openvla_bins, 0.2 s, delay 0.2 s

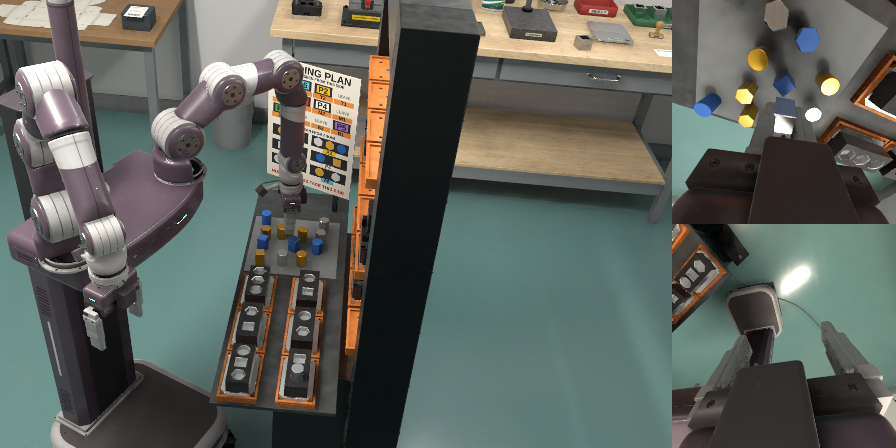R -424 197 1408, -7 79 61, -47 51 -72, 94. L -137 -3 2141, -7 79 61, 16 61 -77, 25. Base. Camera 1399, 7 -79 -60

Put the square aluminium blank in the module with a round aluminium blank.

128 128 128 128 128 128 255 133 156 92 127 132 131 0 128 128 128
